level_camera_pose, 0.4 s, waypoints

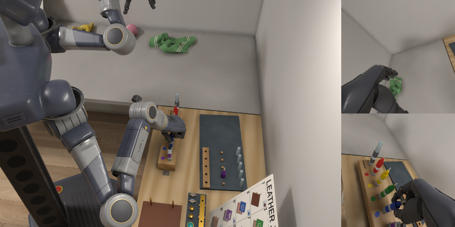R 5 928 775, 0 100 0, 84 0 54, 1, tips 8 35 124, 26 56 126, 6 45 70, -10 42 61, -21 41 56. L -125 660 1224, 0 100 0, -91 0 -40, 96, tips 15 12 123, 21 -106 124, 4 -106 125, -13 -107 122, -28 -104 102. Base. Camera 1041, 0 72 69, 100 0 0
R501732444500600500584500554001t500500500i500500500m500500500r500500500l500500500 L469665556500600500409500460096t500500500i500500500m500500500r500500500l500500500 B500500500

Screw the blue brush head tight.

R501732444500600500584500554000t511510496i493490495l500500499
